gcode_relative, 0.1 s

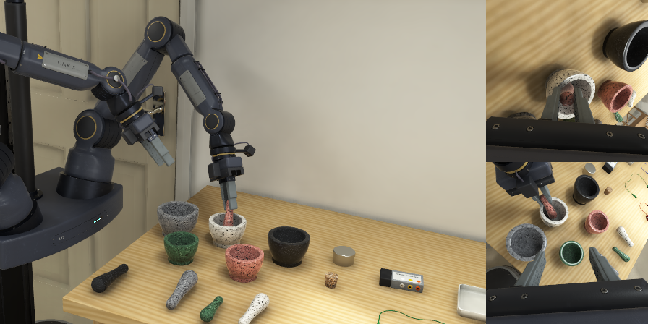R 426 19 236, 55 25 -80, 75 -57 34, 66. L 531 176 88, 38 -30 -88, 76 -44 48, 19. Camera 1241 -1147 747, -43 84 -34, 88 48 6

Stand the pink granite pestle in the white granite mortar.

T2 G91 G1 X0.0 Y0.0 Z0.0 A0.0 B0.0 C0.0 S39.1
